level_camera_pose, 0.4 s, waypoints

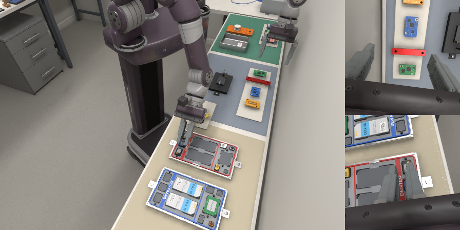R 35 639 466, -25 73 -63, -93 1 38, 16. L 406 537 799, -11 97 -23, -88 2 48, 94. Camera 1550, 0 74 67, 100 0 0
R509660366475573437407501538016 L602634450489597477412502548094

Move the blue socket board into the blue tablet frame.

R508663370475574438407500538016
